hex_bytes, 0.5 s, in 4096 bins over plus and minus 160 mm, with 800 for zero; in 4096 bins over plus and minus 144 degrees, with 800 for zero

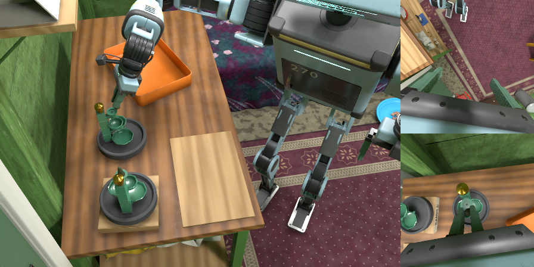R -263 884 854, -43 89 -14, -31 0 95, 14. L 438 755 523, 0 100 0, 85 0 -52, 110. Base. Camera 1880, 0 77 63, 100 0 0

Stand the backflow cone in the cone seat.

8A97E2889800800800E56800800800800800800000800800800
